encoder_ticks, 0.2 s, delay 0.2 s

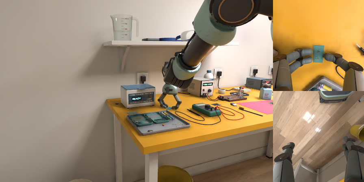R joints 25 0 83 0 -108 -90, 544 -237 -6, 0 0 -100, 0 100 0, 126, tips 0 -75 146, 12 74 147, -12 74 147. L joints 39 29 51 22 -94 63, 572 499 0, 0 0 -100, -16 -99 0, 28, tips 0 23 130, 12 -22 131, -12 -22 131. Torso joints 711. Camera -399 257 327, 89 41 -22, 42 -91 -1
2332,2047,2990,2046,823,1023,126,0,-75,146,12,74,147,-12,74,147,2494,2375,2633,2296,979,2765,28,0,23,130,12,-22,131,-12,-22,131,711

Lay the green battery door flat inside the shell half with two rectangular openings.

2332,2047,2990,2046,823,1023,126,0,-75,146,12,74,147,-12,74,147,2495,2375,2632,2296,980,2765,19,0,19,130,12,-17,131,-12,-17,131,711
